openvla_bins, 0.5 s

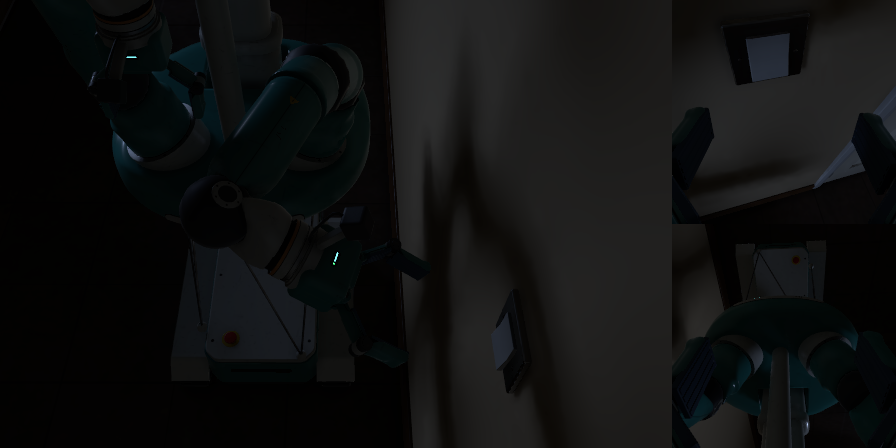R -225 -140 811, 0 58 81, -100 0 0, 96. L 83 96 682, 86 47 20, -29 77 -56, 96. Camera 1790, 0 -58 -81

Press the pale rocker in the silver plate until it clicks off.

128 128 128 128 128 128 255 128 127 127 128 128 128 255
